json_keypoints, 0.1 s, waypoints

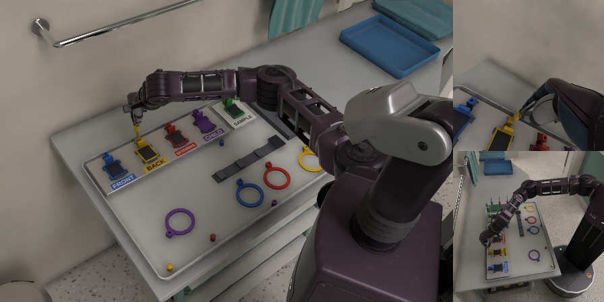R 631 -324 875, 8 11 -99, 80 -60 0, 0, tips 13 31 105, 14 45 106, 5 37 59, -8 35 52, -18 33 48. Base. Camera 160 342 1684, 19 -63 -76, -93 -37 7
{"arm": {"points": [621.3, -337.3, 994.2, 623.0, -318.0, 875.3, 639.0, -330.0, 875.3], "thumb": [12.7, 31.1, 104.8], "index": [14.3, 45.3, 105.8], "middle": [5.5, 36.6, 58.8], "ring": [-8.3, 34.5, 52.1], "little": [-18.2, 33.0, 47.8]}, "base": [0.0, 0.0, 0.000]}

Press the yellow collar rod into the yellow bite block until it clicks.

{"arm": {"points": [621.8, -336.9, 992.7, 623.6, -317.6, 873.8, 639.5, -329.6, 873.8], "thumb": [12.8, 35.6, 103.6], "index": [14.7, 41.3, 104.3], "middle": [5.5, 36.6, 58.7], "ring": [-8.3, 33.7, 52.8], "little": [-17.6, 33.1, 48.4]}, "base": [-0.1, 0.0, 0.000]}
